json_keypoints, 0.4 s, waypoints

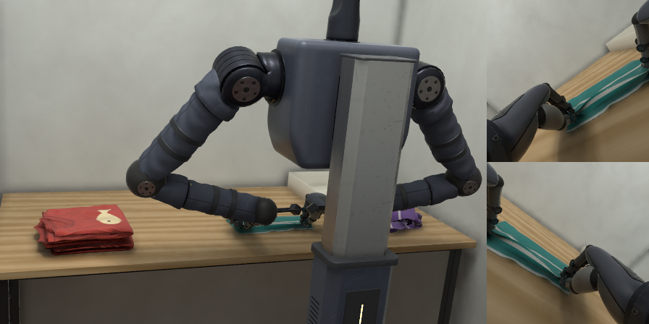R 367 -113 26, 54 9 -84, 84 5 54, 0, tips 15 36 126, 22 49 125, 4 51 126, -13 47 122, -28 49 109. L 361 78 26, 54 -5 -84, -84 1 -54, 0, tips 17 -39 125, 21 -53 126, 4 -53 126, -13 -47 122, -27 -49 109. Base. Camera -1134 630 610, 91 -32 -24, -32 -95 7
{"right": {"points": [302.0, -123.3, 126.7, 358.2, -113.5, 20.7, 375.0, -112.4, 31.6], "thumb": [15.2, 36.1, 125.7], "index": [21.8, 49.4, 125.3], "middle": [4.4, 50.7, 125.6], "ring": [-12.5, 46.5, 121.8], "little": [-27.9, 49.0, 109.2]}, "left": {"points": [295.8, 84.3, 126.5, 352.6, 78.0, 20.5, 369.4, 77.9, 31.4], "thumb": [16.6, -39.0, 125.5], "index": [20.9, -53.0, 126.3], "middle": [3.5, -52.9, 126.1], "ring": [-12.9, -46.5, 121.6], "little": [-27.1, -48.8, 109.5]}, "base": [0.0, 0.0, 0.000]}

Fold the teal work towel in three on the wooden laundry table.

{"right": {"points": [309.4, -123.9, 133.4, 348.8, -115.0, 19.0, 381.3, -112.9, 36.2], "thumb": [15.2, 25.0, 124.7], "index": [21.9, 68.4, 126.2], "middle": [4.3, 67.9, 125.6], "ring": [-13.5, 67.9, 122.8], "little": [-29.9, 71.2, 110.2]}, "left": {"points": [302.6, 84.6, 133.5, 341.8, 77.9, 18.8, 375.0, 77.7, 36.3], "thumb": [14.7, -25.0, 124.5], "index": [21.2, -71.1, 127.3], "middle": [3.7, -65.9, 125.1], "ring": [-13.8, -67.9, 123.6], "little": [-29.3, -70.9, 110.5]}, "base": [-0.1, 0.0, 0.000]}
